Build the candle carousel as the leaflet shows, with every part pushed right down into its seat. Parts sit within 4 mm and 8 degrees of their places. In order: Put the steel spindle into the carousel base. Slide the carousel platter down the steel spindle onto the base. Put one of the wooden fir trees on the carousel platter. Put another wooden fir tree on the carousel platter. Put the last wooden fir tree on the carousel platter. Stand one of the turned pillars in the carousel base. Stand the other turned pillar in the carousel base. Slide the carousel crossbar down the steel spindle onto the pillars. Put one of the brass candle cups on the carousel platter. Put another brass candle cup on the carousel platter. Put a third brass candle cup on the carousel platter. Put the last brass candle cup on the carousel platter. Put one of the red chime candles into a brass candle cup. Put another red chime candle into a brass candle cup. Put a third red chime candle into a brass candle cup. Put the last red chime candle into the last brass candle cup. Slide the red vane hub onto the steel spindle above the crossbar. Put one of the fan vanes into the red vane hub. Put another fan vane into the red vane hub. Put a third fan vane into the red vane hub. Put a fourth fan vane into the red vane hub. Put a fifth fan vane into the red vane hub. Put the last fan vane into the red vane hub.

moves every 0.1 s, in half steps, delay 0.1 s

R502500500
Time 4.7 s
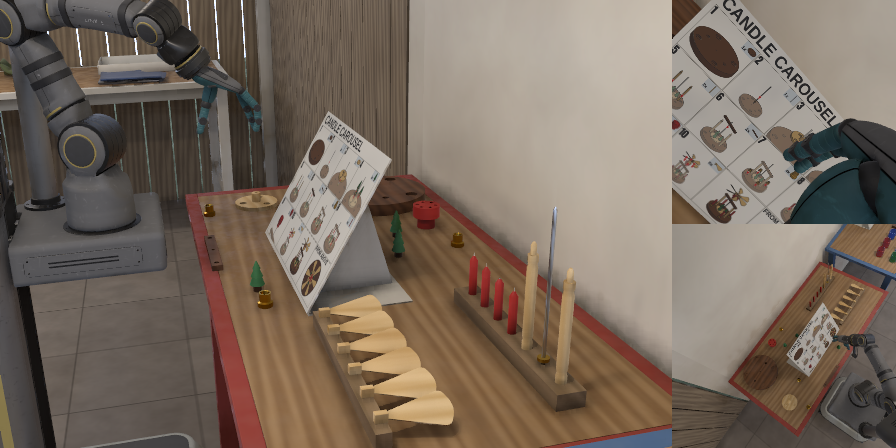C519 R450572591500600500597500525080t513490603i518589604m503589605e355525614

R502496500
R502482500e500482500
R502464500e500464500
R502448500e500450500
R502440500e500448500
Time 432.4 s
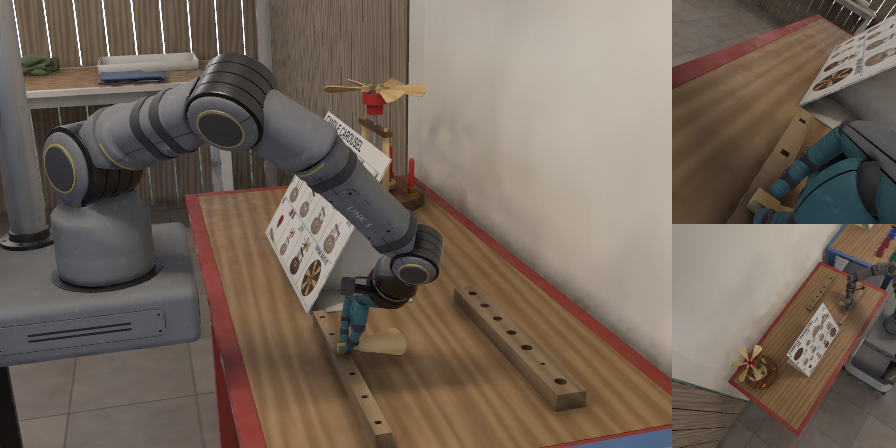C519 R502636504471595493476499597001t513530603i513550604m505537560e471539465

Rt500503499i500497499m501500500
Rt501508498i501492498m500500497
Ri501493498
Rm500500497
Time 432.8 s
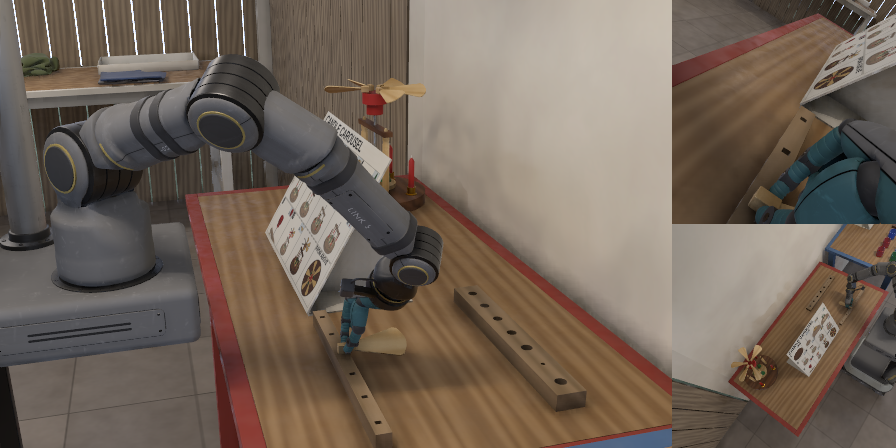C519 R502636504471596493476500597000t513531603i513549604m505537559e471539465

Rm500500497
Rt500506498
Rm500500497
hold
hold
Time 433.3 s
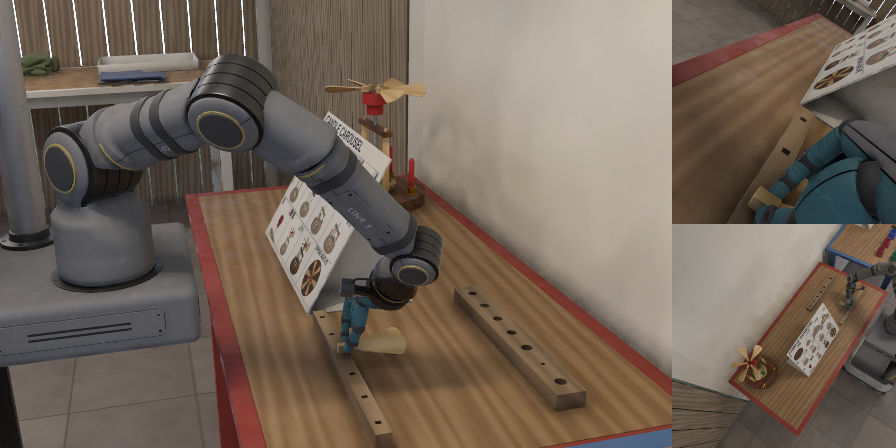C519 R502636504471596493476500597000t513531604i514549604m505537556e471539465

Rm500500498
hold
hold
R500500500
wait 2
R500488500
R500472502
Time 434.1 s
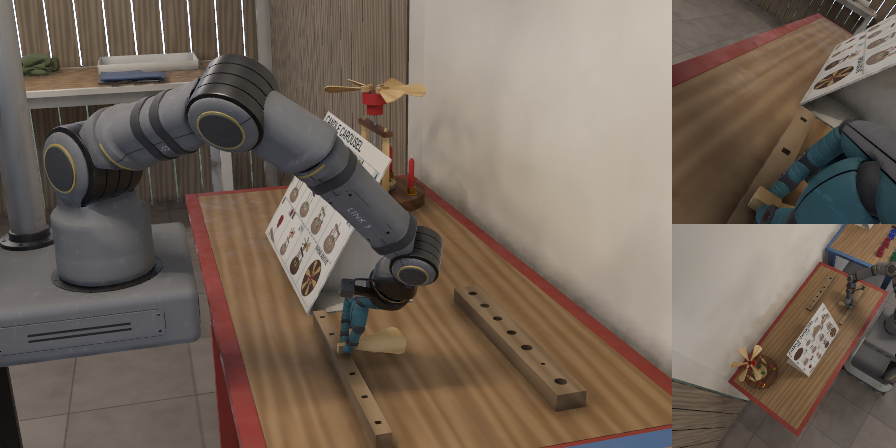C519 R502636504471596493476500597000t513531603i514549604m505537553e471539465

R503454504500504500500
R505440509500510500500
R512430516500522500500
R516424526500534500500
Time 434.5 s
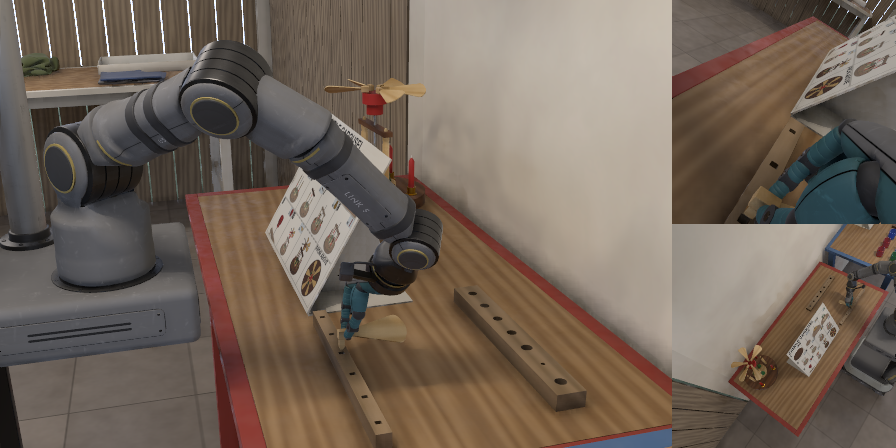C519 R503628505471596494480500598000t513531603i514549604m505537553e467531465

R520422532500540500500
R520424532500544502500
R520430530500544502500
R518434528500544502500
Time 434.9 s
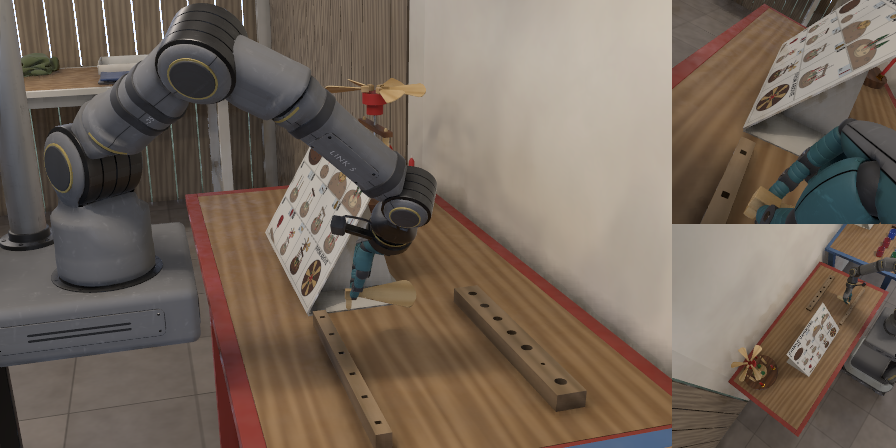C519 R506614511471596501505500600000t513531603i514550604m505537553e460522467

R518436528500544500500
R518438528502544500500
R516440526502544500500
R516442526502544500500
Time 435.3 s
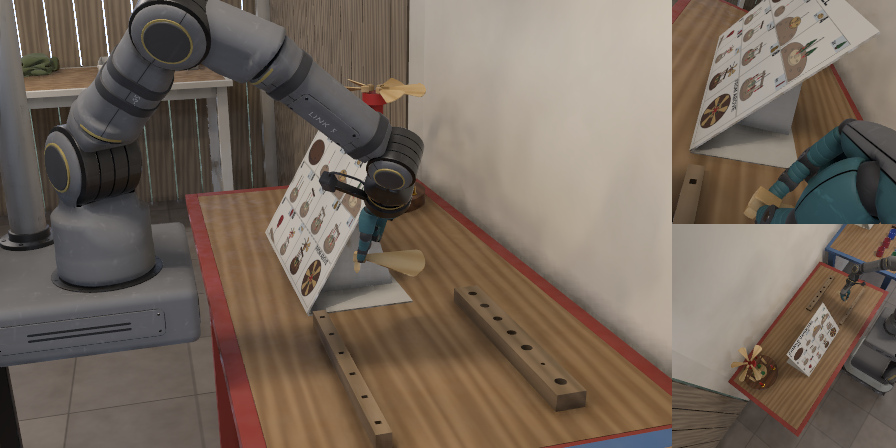C519 R509602516472596510533500594000t513531603i514550604m505537553e453513471

R515444524500544500500
R515444524500546500500
R515444524500544500500
R515446524500544500500
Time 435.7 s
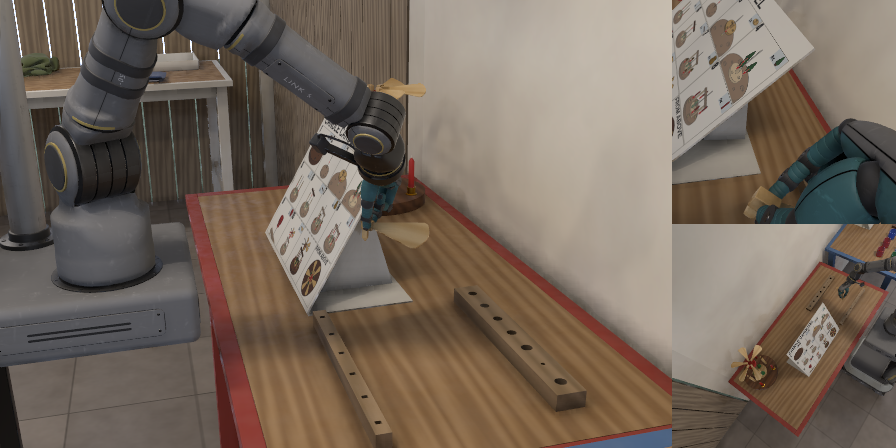C519 R512591521476596517559500581000t513531603i514549604m505537553e444505477

R515448524500544500500
R515448524500544500500
R513448524500544500500
R513448524502544500500
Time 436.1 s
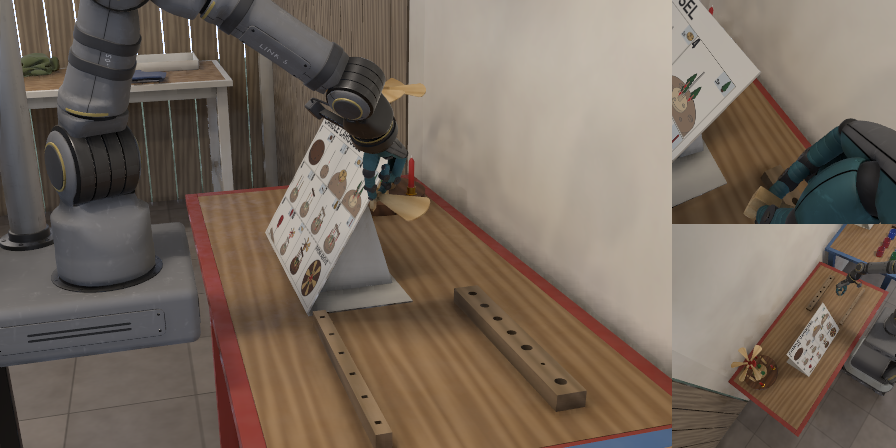C519 R515582526482596523579500562000t513531603i514549604m505537553e435500488

R513450522502542500500
R513454520500538500500
R510464517500530500500
R508476511500520500500
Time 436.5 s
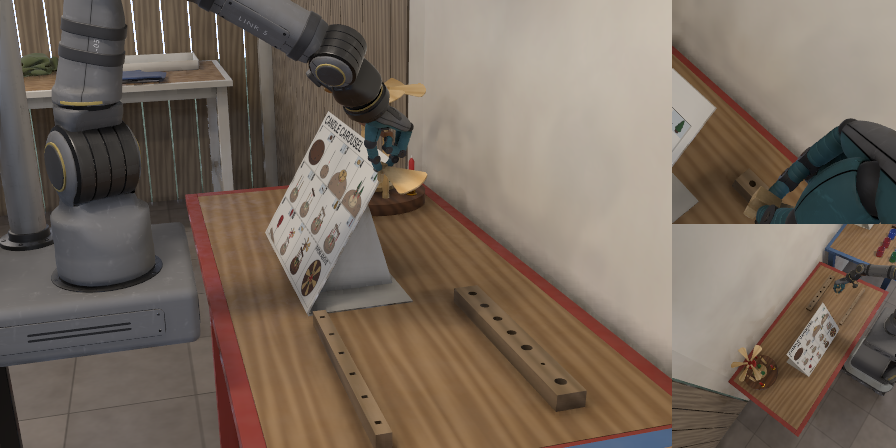C519 R517573530488596527592500539000t513531603i514549604m505537553e428497497

R505488505t502506498m500501499
R504496501500504500500
hold
hold
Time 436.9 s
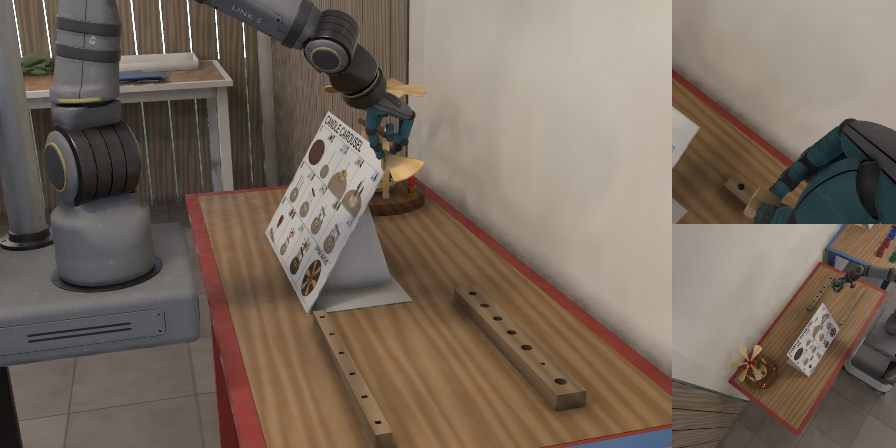C519 R518570531491596528594500533000t514531603i514550604m505538553e427497499

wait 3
R502500498
hold
hold
R500500498 B500502500
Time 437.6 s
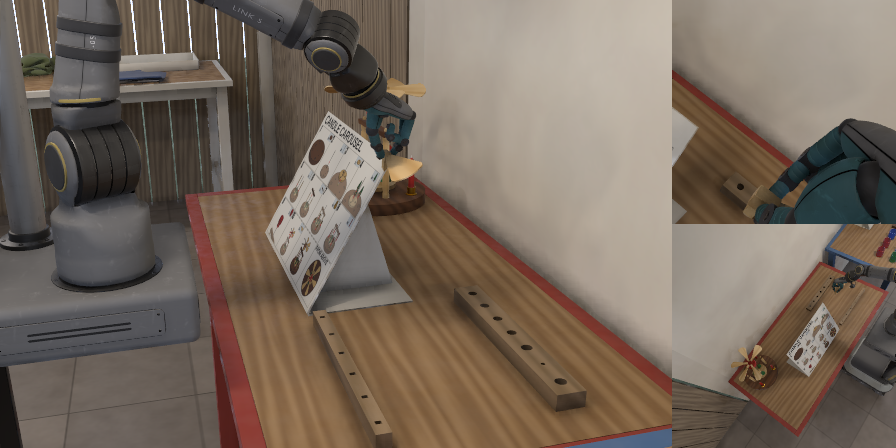C519 R518571531490596528594500533000t514531603i514550604m505538553e427497499

B500507500
R500500500 B500514500
Rt500505498 B500522500
B500530500
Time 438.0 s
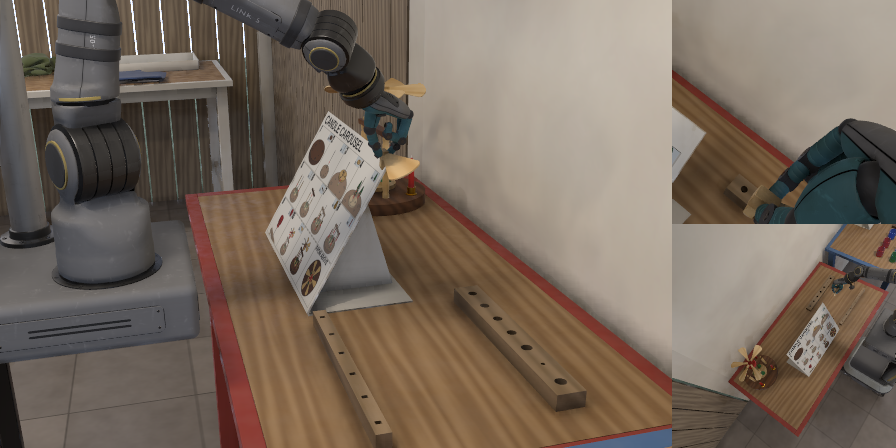C519 R517571534490595528594500533000t514531603i514550604m505538553e426497502

B500538500
B500545500
B500551499
B500556499
